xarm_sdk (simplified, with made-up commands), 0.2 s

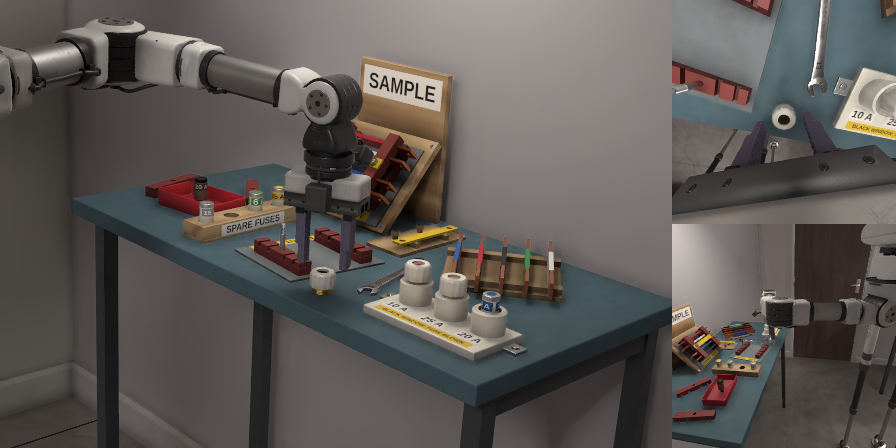R 596 -364 52, 0 -1 -100, 9 -100 1, 52. Camera -738 -1014 573, 86 41 -30, 44 -89 5
arm.set_servo_cartesian([596.3, -364.5, 52.4, 179.7, 0.3, 5.4])
arm.set_gripper_position(400)

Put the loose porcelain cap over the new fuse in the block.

arm.set_servo_cartesian([596.0, -364.8, 38.2, 179.6, 0.2, 5.4])
